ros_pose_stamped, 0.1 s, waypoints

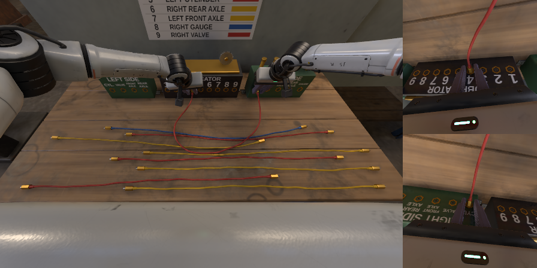R 671 -264 66, 48 2 -88, -1 100 2, 24. L 665 45 65, 57 -11 -81, 2 99 -12, 24. Base. Head 0 57. Camera 140 0 518, 54 0 -84, 0 -100 0
right_pose: {position: {x: 0.6710, y: -0.2636, z: 0.0658}, orientation: {x: -0.002, y: 0.968, z: 0.009, w: 0.249}}
right_gripper: {position: 0.0244}
left_pose: {position: {x: 0.6648, y: 0.0446, z: 0.0647}, orientation: {x: -0.010, y: 0.952, z: -0.062, w: 0.299}}
left_gripper: {position: 0.0244}
base: {forward: 0.0000, left: 0.0000, turn_left: 0.000}
head: {pan: 0.002, tilt: 1.000}

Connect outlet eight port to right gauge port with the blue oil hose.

right_pose: {position: {x: 0.6536, y: -0.2678, z: 0.0977}, orientation: {x: -0.002, y: 0.969, z: 0.009, w: 0.249}}
left_pose: {position: {x: 0.6443, y: 0.0538, z: 0.0944}, orientation: {x: -0.010, y: 0.952, z: -0.063, w: 0.300}}
base: {forward: 0.0001, left: 0.0000, turn_left: 0.000}
head: {pan: 0.000, tilt: 0.982}
